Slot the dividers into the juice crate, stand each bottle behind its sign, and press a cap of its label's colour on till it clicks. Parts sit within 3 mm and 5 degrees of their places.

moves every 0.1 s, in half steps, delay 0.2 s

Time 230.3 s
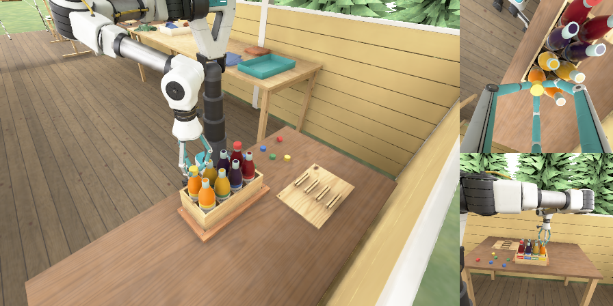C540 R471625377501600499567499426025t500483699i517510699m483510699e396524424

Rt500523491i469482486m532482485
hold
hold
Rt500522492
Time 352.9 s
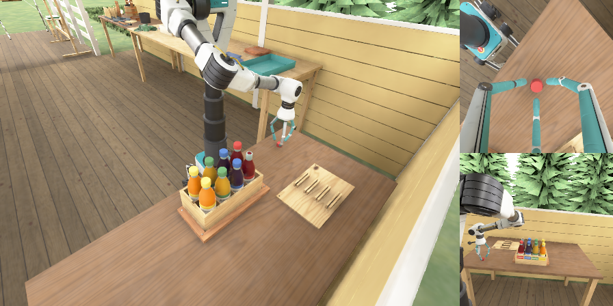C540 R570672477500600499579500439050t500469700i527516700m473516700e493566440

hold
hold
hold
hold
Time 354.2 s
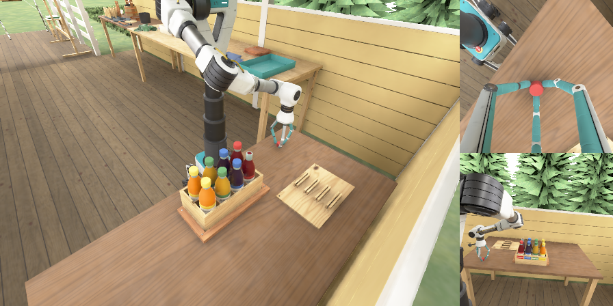C540 R570675477500600500579500439028t500479700i518510700m482510700e493568441

Rt500515495i480489492m520488492
Rt500521492i473484488m527484488
Rt500520493
R498490499
R496474495
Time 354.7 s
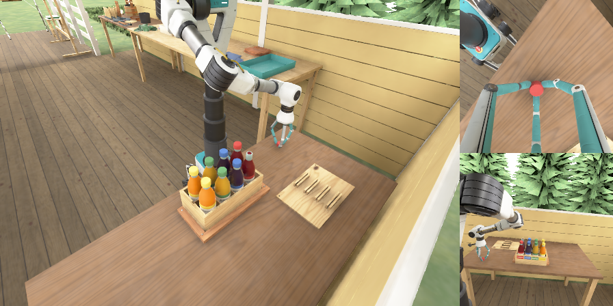C540 R570675477500600500579500439025t500482698i516510699m483510699e493568441

R489452482
R478430466
R465412450500502500500e457442444
R457402436
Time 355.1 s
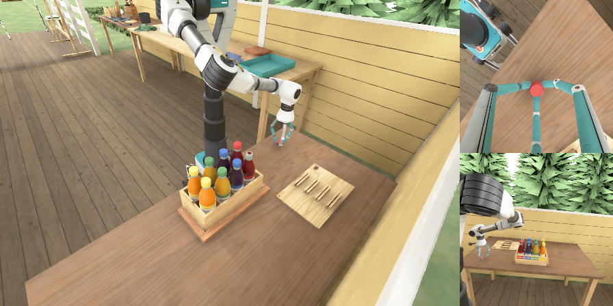C540 R569671475500600499579500439025t500482698i516510699m483510699e490565437

R453396429500504500500
R451394425500506500500
R448396422500506500500
R446398421500506500500e421430449
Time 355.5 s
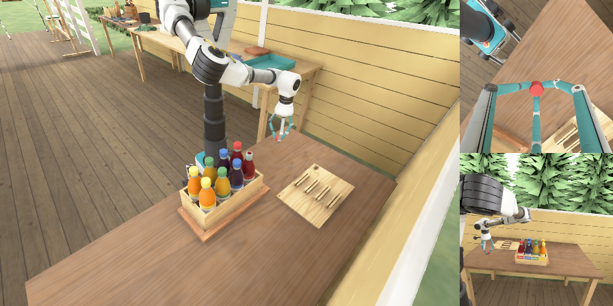C540 R563657466501600499578499438025t500482698i516510699m483510699e483557429

R443404416499506502500e419434455
R443408411499508502500e415432460
R439416408499508502500
R437422404498508499500
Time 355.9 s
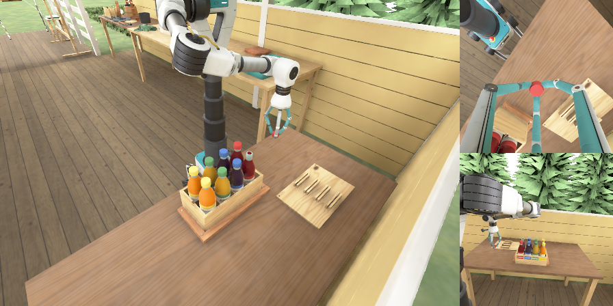C540 R553639450501600499576498435025t500482698i516510699m483510699e467543419

R435432400498510499500
R432440396498510499500
R430450392500510500500e409464488
R427458390499508502500
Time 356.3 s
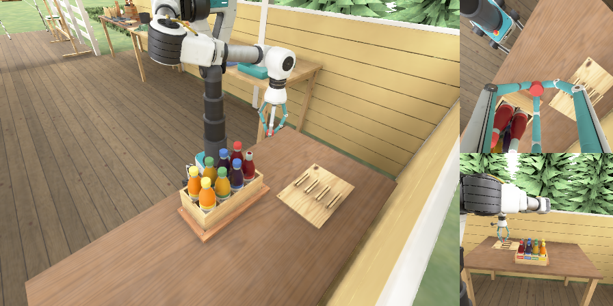C540 R542626433502600499572497431025t500482698i516510699m483510699e451535414

R427464390497508500500
R427468390497508500500
R433472399t500518494i473485488m527485488
R442476410
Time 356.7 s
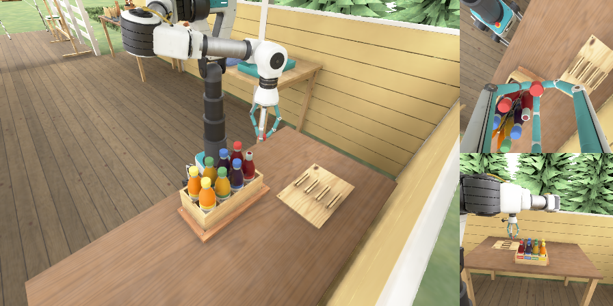C540 R530620415502600498569497427025t500482698i516510699m483510699e437531413

R457490436
R476510462e479498502
R489520485
hold
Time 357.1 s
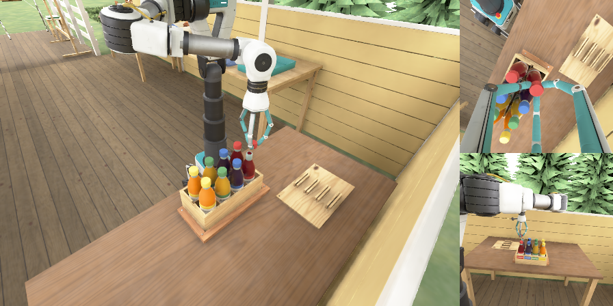C540 R521617400502600498567497426025t500482698i516510699m484510699e429530414

hold
R500500503
hold
hold
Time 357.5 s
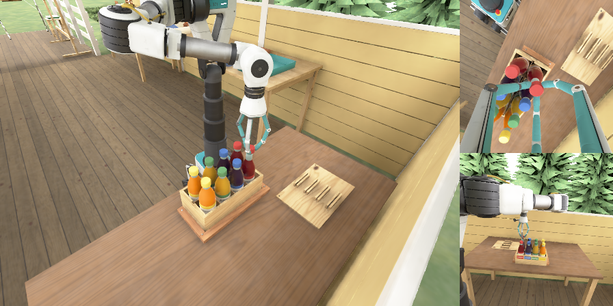C540 R520620399502600497567497426025t500482698i516510699m484510699e429530414

hold
hold
R501496506
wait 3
R499504502501500498500
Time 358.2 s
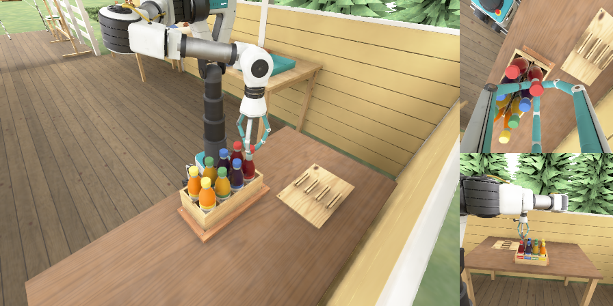C540 R520620399502600497567497426025t500482698i516510699m484510699e429530414

R497510500
R497514500
R499516502
R500516503
R500516503
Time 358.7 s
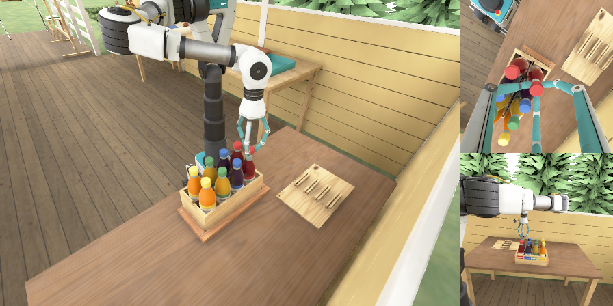C540 R520622399503600498567497426025t500482698i516510699m484510699e429531414

R500514503
R500514503
hold
hold
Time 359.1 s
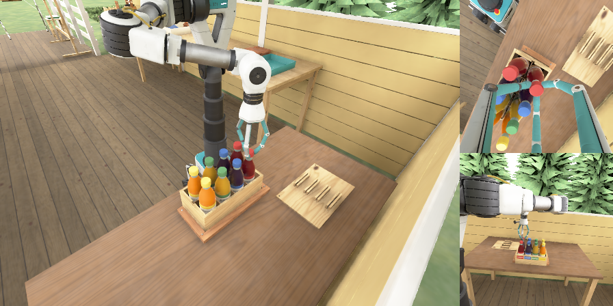C540 R520625399503600498567497426025t500482698i516510699m484510699e429533414

R500500503
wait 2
Rt500509498i486492495m514492495
Rt500501500i500500501m500500501
Rt500499500i501500500m499500500
Rt500499500i501501500m499501500
Rt500498499i501501499m499501499
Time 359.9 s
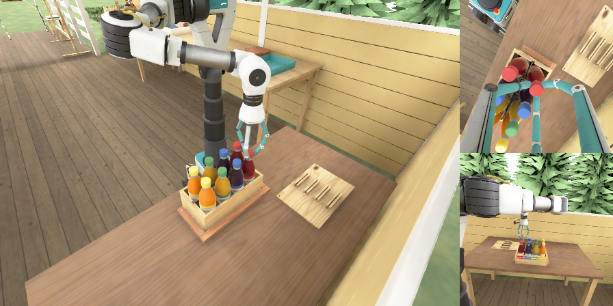C540 R520625399503600498567497426028t500480699i518510700m482511700e429533414

Rt500498500i502501500m498501500
Rt500497500i502501500m498501500
Rt500499500i503501500m498501500
R502492504t500499501i502501500m498501500
R500486503t500499501
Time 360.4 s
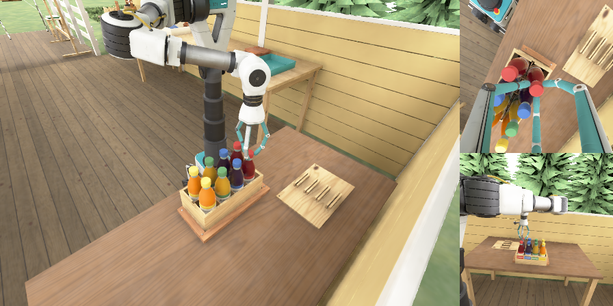C540 R520626399503600498567497426033t500477699i520512700m480512699e429533414

R500474503500500503500t500498501
R500464503504500505500
R503462502504500505500
hold
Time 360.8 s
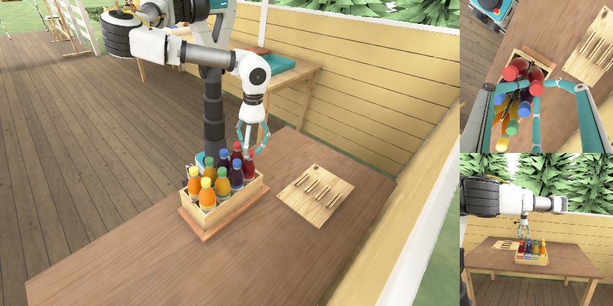C540 R520624399502600498567497426037t500475700i521512699m478513699e430532414

hold
hold
hold
hold
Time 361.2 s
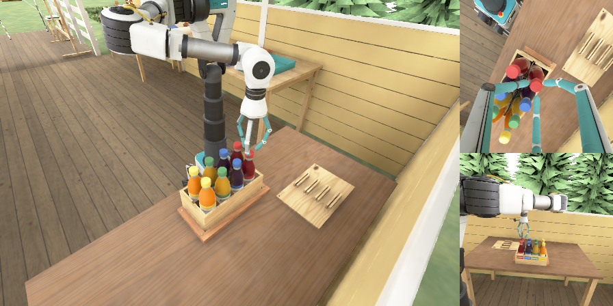C540 R520620399500600500567500426037t500475700i521512699m478513699e431530414

Rt500506501i494497501m506496501
hold
Rt500507500i493496500m507496500
Rt500509499i492495499m508496499
Rt500508499
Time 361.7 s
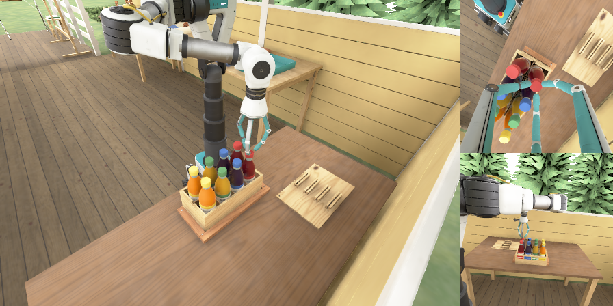C540 R520620399500600500567500426024t500481700i516509700m484509700e431530414

hold
Rm501499500
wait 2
R500504503
R499512502
R499520502
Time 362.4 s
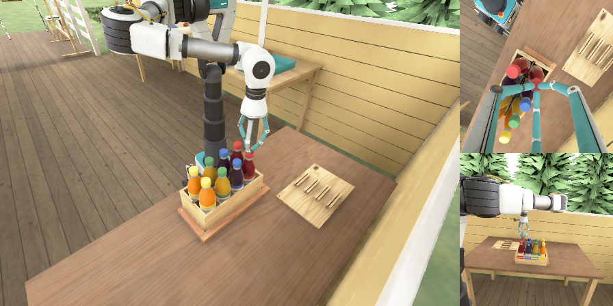C540 R520620399500600500567500426009t500489699i509505699m490506700e431530414

R500524503
R500530503
R500536503i500502501
R500536503t500501501m501501501
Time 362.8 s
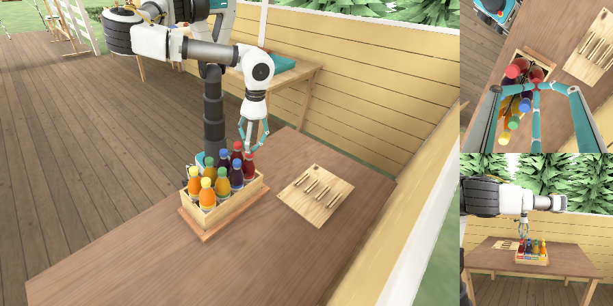C540 R520621399501600499567499426009t500489699i509505699m490505699e431532414

Ri501503503m501501502
R500522503i500504503
R499512502
R499502502e494494501
